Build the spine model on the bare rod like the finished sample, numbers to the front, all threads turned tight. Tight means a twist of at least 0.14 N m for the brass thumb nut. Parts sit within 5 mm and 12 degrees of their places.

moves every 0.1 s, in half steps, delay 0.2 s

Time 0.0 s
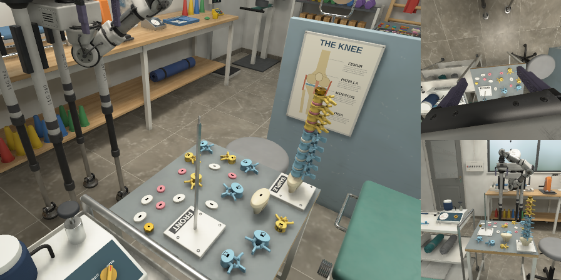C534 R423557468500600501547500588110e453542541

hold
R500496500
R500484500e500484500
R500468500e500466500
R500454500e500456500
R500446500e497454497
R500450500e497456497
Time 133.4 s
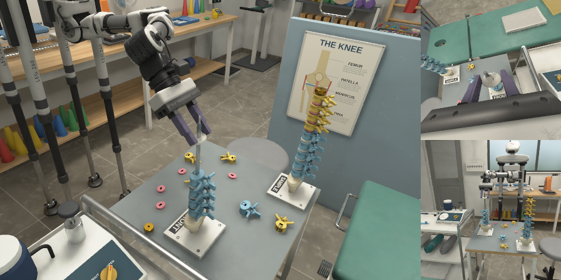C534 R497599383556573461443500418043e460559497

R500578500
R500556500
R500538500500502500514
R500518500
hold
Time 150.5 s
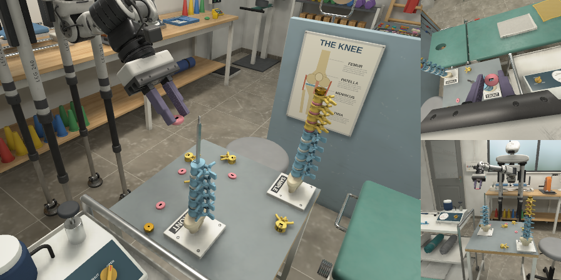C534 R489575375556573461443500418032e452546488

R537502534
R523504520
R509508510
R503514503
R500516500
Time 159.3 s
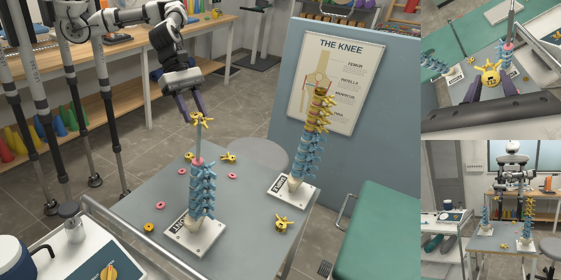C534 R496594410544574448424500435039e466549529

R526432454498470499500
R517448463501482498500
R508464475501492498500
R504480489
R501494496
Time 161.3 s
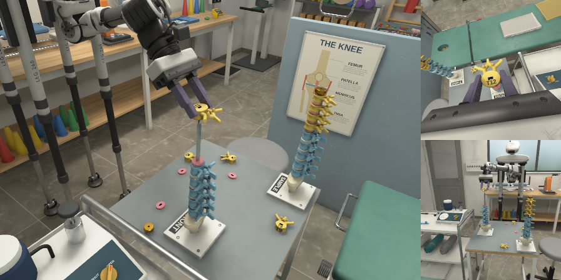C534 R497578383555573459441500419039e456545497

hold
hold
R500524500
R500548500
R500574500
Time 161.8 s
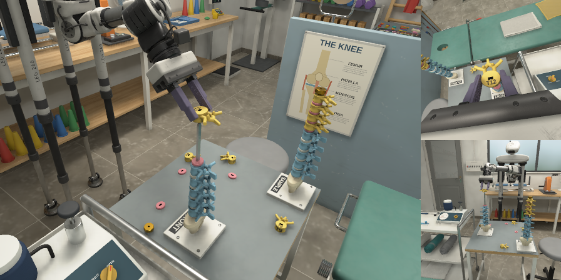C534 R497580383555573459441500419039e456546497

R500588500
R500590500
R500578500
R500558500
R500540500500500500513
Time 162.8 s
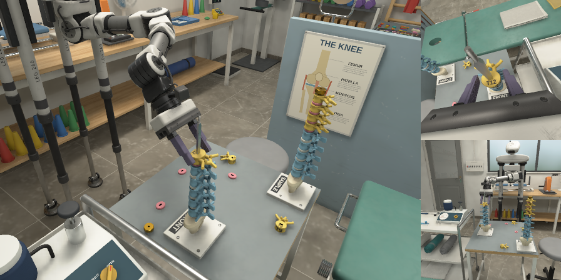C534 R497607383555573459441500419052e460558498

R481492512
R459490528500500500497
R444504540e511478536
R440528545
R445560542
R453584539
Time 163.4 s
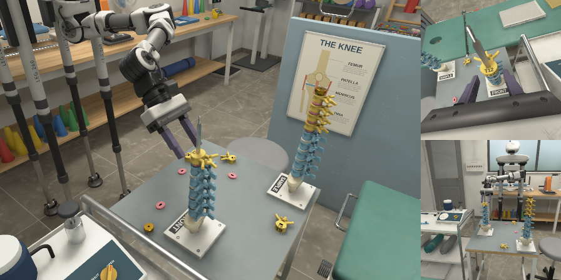C534 R488607389555573459441500419049e462554505

R460596535502498501500
R464598532
R464600530
R467600529e505548504
R469602528
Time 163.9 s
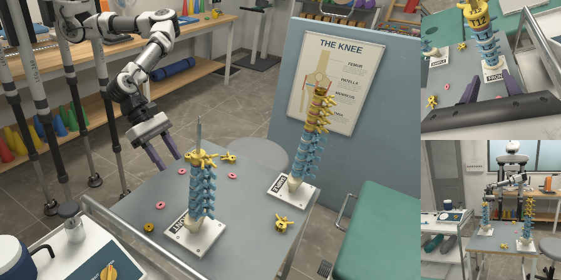C534 R476630399555573460441500419049e465565509

R473602524
R478596520e498552495
R485584514e496546494
R494564506e496534494
R502546501
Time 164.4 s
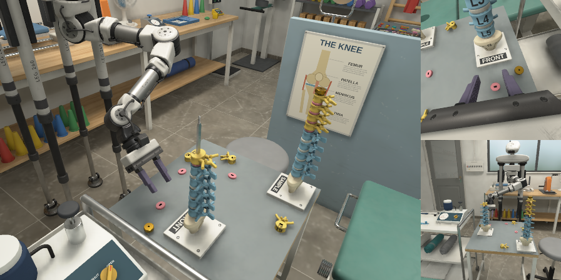C534 R470654405555573460442500419049e465576509

R504524499
hold
hold
hold
hold
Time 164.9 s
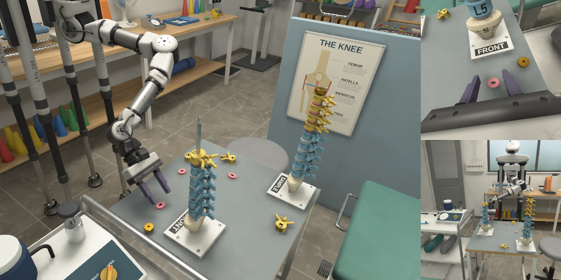C534 R469664406555573460442500419049e464582507

R498522499
R497544501
R497546501
R500532500
R500516500
hold
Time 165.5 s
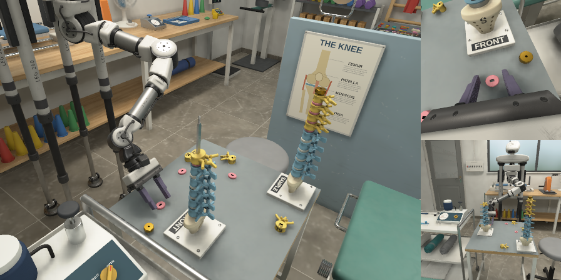C534 R469672406555573460442500419049e463588506

hold
R500500500500500500479
hold
hold
hold
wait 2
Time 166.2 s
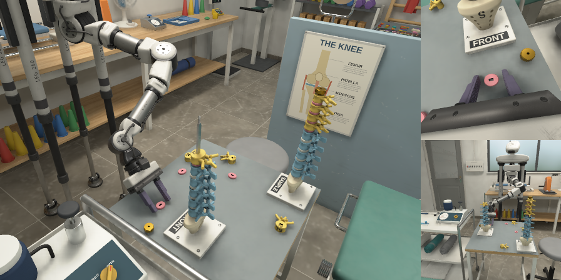C534 R469673406555573460442500419039e463588506

hold
hold
R500478500500500500495
R501452498
R504428489500498500500e506452496
R506414477
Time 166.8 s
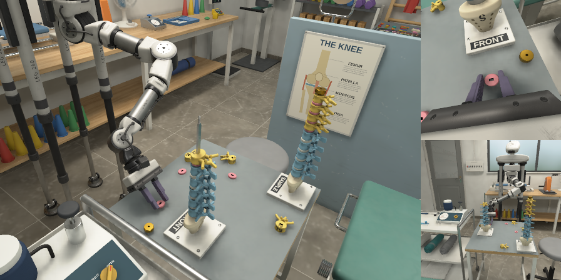C534 R469668406555573460442500419032e464586507

R509406467
R510404463
R512404460
R512406460e492444480
R514406460
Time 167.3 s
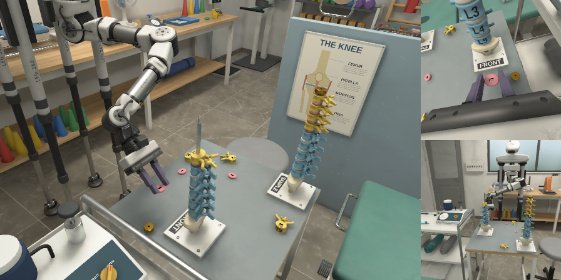C534 R471644398555573461442500418032e464572504

R514404458
R514406458
R514406460
R514406460
R516406461
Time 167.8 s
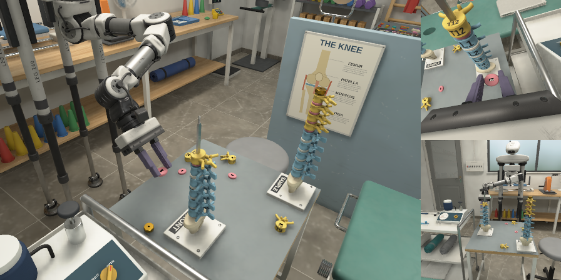C534 R475619387556573461442500418032e460559498

R517406462
R517406462
R519406462
R519408464
R521416471498498499500
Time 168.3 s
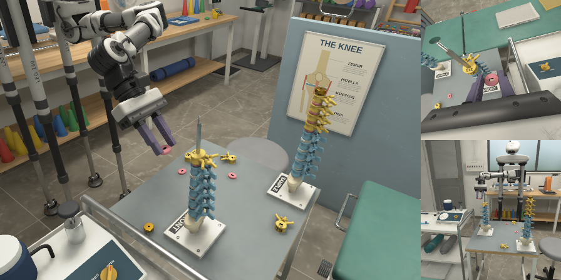C534 R479594376555573461442500418032e454550490

R520426479
R517444487
R515462494
R511480499
hold
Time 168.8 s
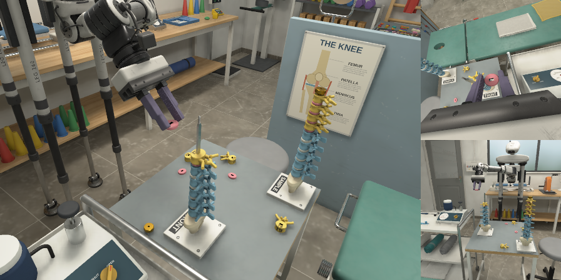C534 R484576371556573461443500418032e449545485

hold
hold
R519502517
R540500537
R553500550
R550500547502502501500
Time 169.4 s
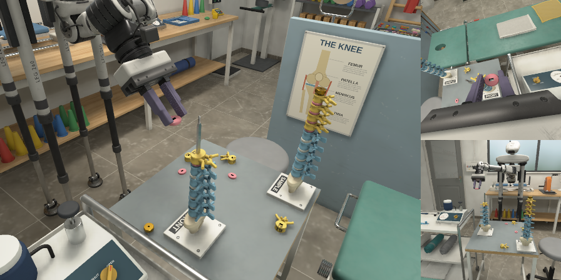C534 R487575374556573461443500418032e451545488

R537502534
R523504520
R509510510
R503514503
R500516500
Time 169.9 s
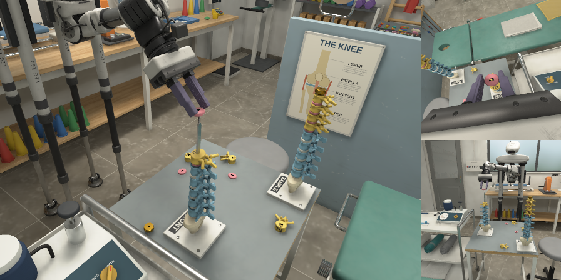C534 R497576383556573461442500419032e455545496

R500514500
R500508500
hold
hold
R498520499
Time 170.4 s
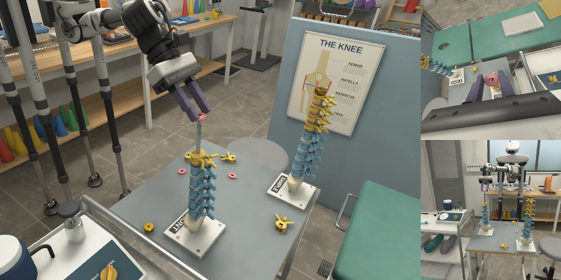C534 R497579383556573461442500418032e456546496

R500540500
R501562498
R500574500
R500574500
R500564500
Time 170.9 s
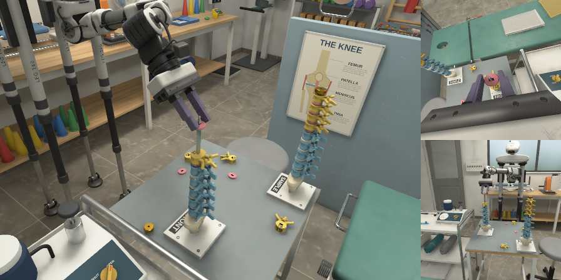C534 R497589383556573461442501418032e458551496

R500548500
R500530500500500500514
R500514500
R500506500
hold
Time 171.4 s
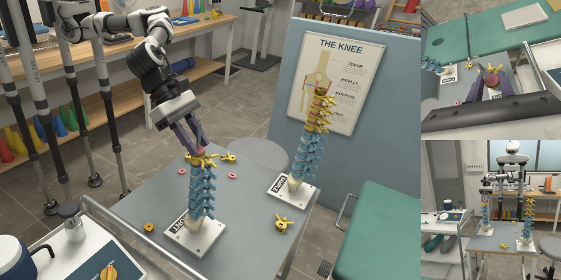C534 R497602383556573461442500418032e459556497

hold
hold
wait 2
R480492514
R460488531500500500508
R453496551
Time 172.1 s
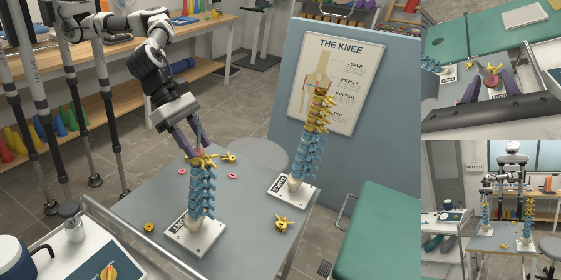C534 R497602383556573461442500418046e460556498

R458514568500498500500e519480562
R472538581499496502500
R484556590499494502500
R493566593500494500500
R494566591500494500500
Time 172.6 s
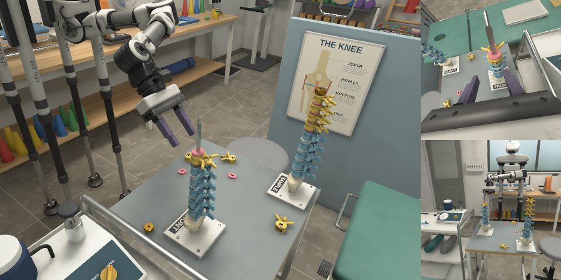C534 R487606400556573461444500417054e465553515

R497566590502494501500
R497566590502494501500
R497568590502494501500
R497568588500494500500
R500568587500494500500e501526566
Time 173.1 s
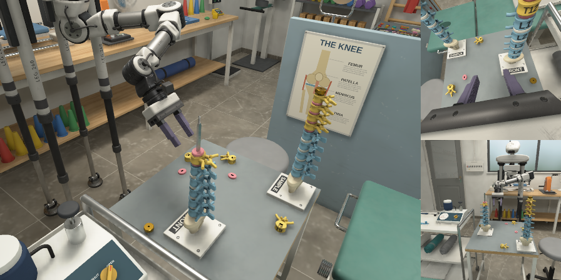C534 R485623424558573465448500414054e468559534

R500570587502494501500e498524567
R500570587502494501500e495526564
R502572587
R502574585500494500500
R504576582500494500500
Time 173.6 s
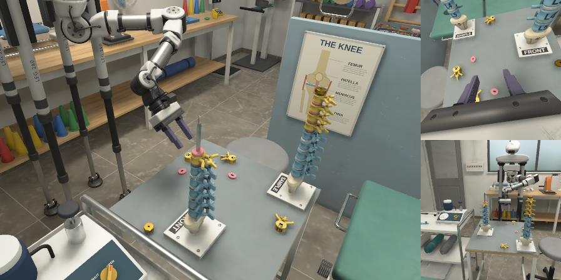C534 R485641448560573468453500412054e467567552

R505572572500494500500
R507566560e486530540
R510554539502498501500
R509540522
R506522508
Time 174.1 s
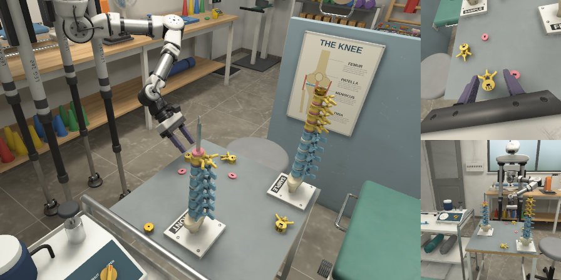C534 R487660466562573470456500410054e464577565

hold
R500500500
hold
R500502500
R498520499
R496538499500498500500
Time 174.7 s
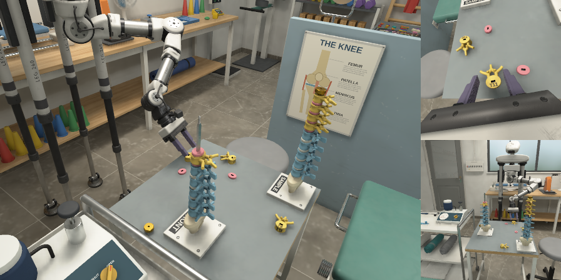C534 R488664468561573471457500410054e463579565

R498540499e499530489
R501530498e501518492
R500516500
hold
hold
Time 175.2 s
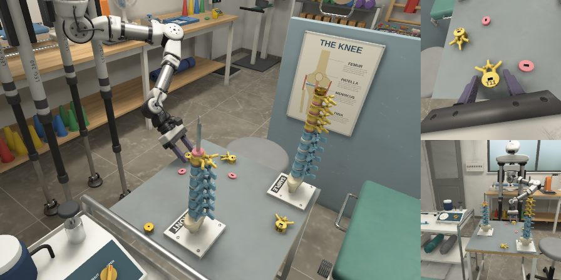C534 R488672468562573471457500410054e463585563

R500500500500500500479
hold
hold
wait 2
R500500500500500500491
hold
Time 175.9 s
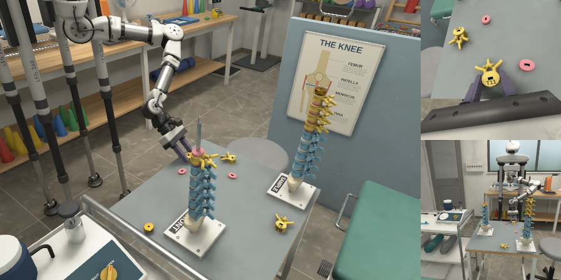C534 R488672468562573471457500410037e463585563

hold
R500498500500500500504
hold
R500500500
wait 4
R501476498
R500448494
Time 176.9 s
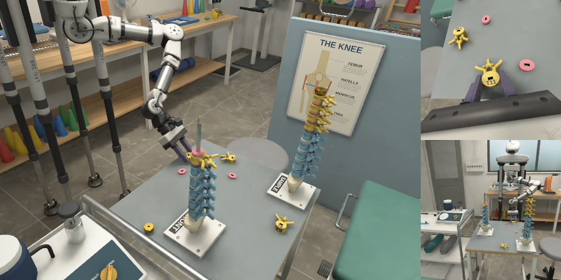C534 R488672468562573471457500409037e463585564

R505426479500502500500e508446494
R510416459500504500500e512440477
R513412445500504500500e514440465
R514412439500504500500
R516412436498506499500
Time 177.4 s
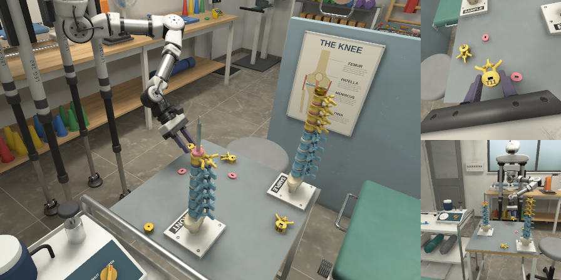C534 R489654460561573470455500410037e465572560

R516414436e506446458
R515414433500504500500
R515414433500506500500
R516416434
R516418434498504499500
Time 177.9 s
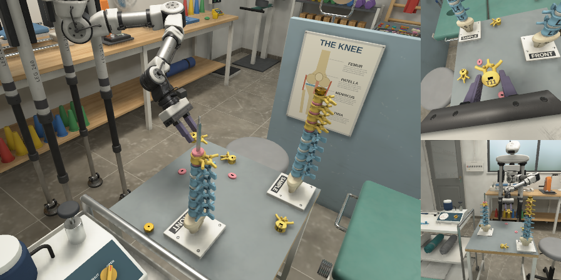C534 R493631443559573467451500413037e467559548

R515418433500506500500e496458450
R515416433e494456449
R515416433498504499500e493464451
R515418433498504499500
R517418432500506500500
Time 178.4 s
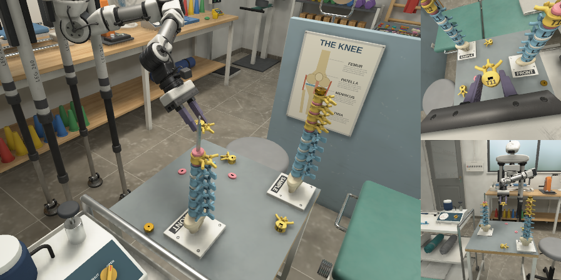C534 R497609425558573464448500415037e466548535

R515418433
R515416433498504499500
R513418432499506497500
R513426439
R509434448500504500500
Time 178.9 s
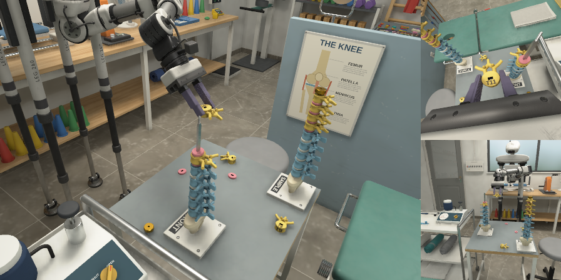C534 R501587407556573462444500417037e463542520

R507450460
R505464472
R503480486
hold
R500500500
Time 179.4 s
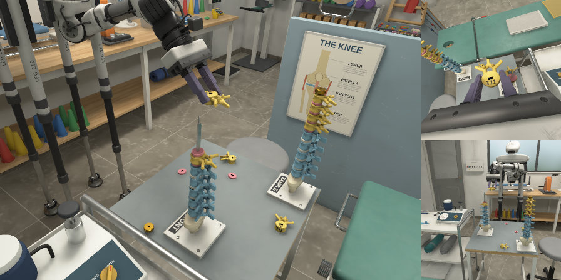C534 R503575397555574461442500418037e460540510

hold
R499502496
R491500478
R481500456
R477500443
R479500444
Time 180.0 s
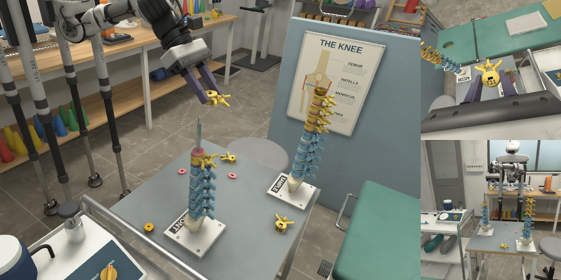C534 R502575394555573461442500418037e458540505

R485502459
R489504475
R495508490
R497512497
R500516500500502500500
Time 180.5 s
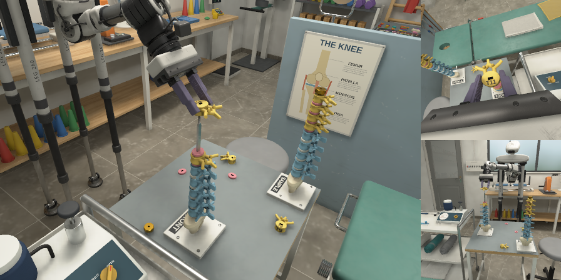C534 R497576383556573461443500418037e455542496

R500516500
R500510500
hold
hold
R500518500
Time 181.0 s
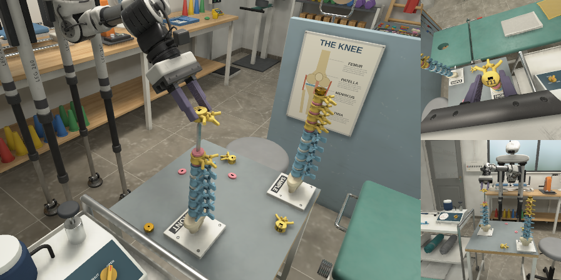C534 R497579383555573461442500419037e455543496

R500538500
R502558501
R500568500
R500566500
R500556500
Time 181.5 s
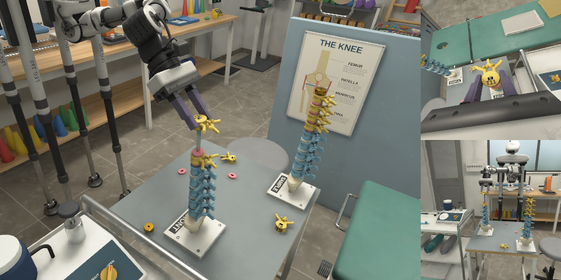C534 R497588383555573461442500419037e457548497

R500542500
R500530500500500500514
R500514500
hold
hold
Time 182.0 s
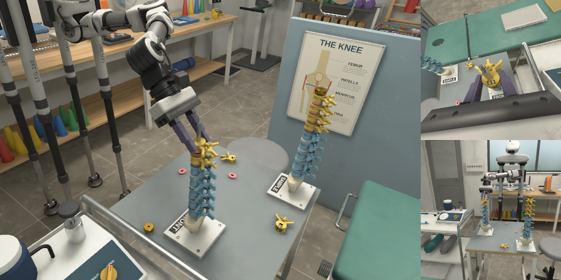C534 R497600383555573461442500419037e458552497

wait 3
R500500500
hold
hold
R480494514
R460490531500500500497
R451498549500502500500
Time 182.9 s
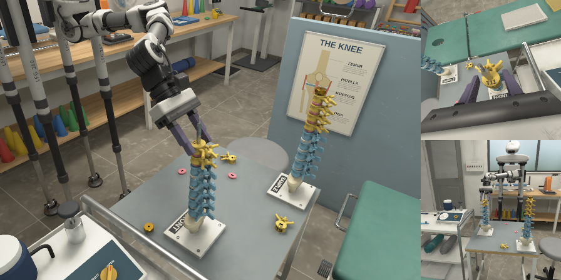C534 R497600383555573461442500419051e459551498

R453520564
R468546574500504500500
R482566578500506500500e521506573
R487578580502508501500
R488578578502508501500
